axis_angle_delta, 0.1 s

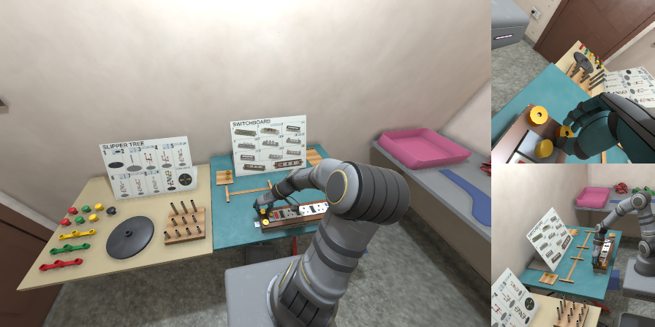R 363 9 70, -1 0 -100, 19 98 0, 16, tips 14 26 104, 21 54 106, 5 55 106. Base. Head -10 44. Camera 19 145 696, 71 -12 -69, -17 -98 0

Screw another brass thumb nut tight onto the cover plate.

position: 0.1 0.0 0.1; rotation: 0.00 0.00 1.00 10.3; gripper: 0.1; thumb: 0.0 0.3 -0.1; index: -0.1 -0.2 -0.1; middle: 0.0 -0.3 0.0
base: 0.0 0.0 0.0
